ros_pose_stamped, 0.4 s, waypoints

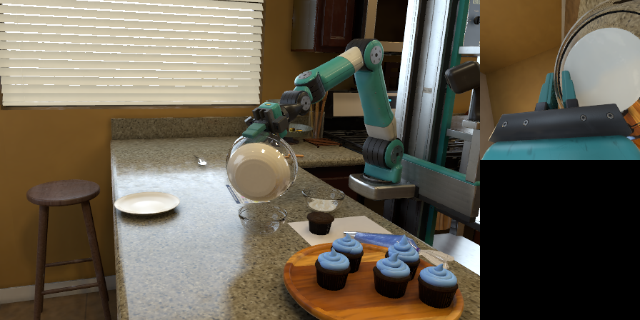R 786 119 270, 81 43 -41, -38 -15 -91, 11. Camera 1127 1115 473, -29 -93 -24, -96 29 3
pose: {position: {x: 0.7859, y: 0.1195, z: 0.2704}, orientation: {x: -0.709, y: 0.449, z: -0.270, w: 0.472}}
gripper: {position: 0.0109}

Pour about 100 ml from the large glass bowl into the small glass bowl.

pose: {position: {x: 0.7860, y: 0.1195, z: 0.2732}, orientation: {x: -0.707, y: 0.449, z: -0.269, w: 0.475}}
gripper: {position: 0.0003}
